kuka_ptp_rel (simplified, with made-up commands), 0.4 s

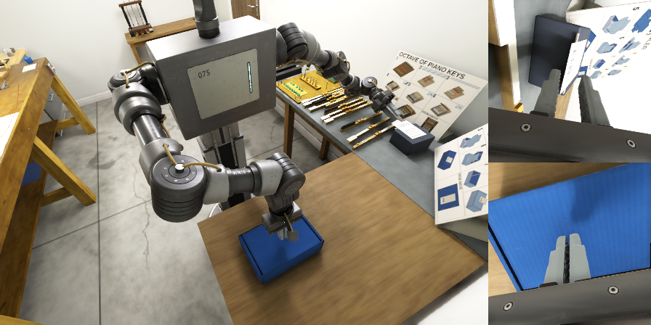R joints 87 1 -108 92 -72 -9 1, 481 -17 935, 9 0 -100, 0 -100 0, 3. L joints -33 58 -21 30 63 54 18, 223 790 912, 95 -4 -31, 31 -4 95, 24. Torso joints 842. Base. Camera 752 -210 1632, -64 24 -73, 44 89 -10

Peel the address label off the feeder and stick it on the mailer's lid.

R: PTP_REL {A1 -1.49, A2 0.06, A3 -0.96, A4 -1.07, A5 1.27, A6 -0.96, A7 -1.85}
R: GRIP(71.8)
L: PTP_REL {A1 2.24, A2 1.45, A3 -4.22, A4 2.07, A5 -1.47, A6 -3.77, A7 -1.45}
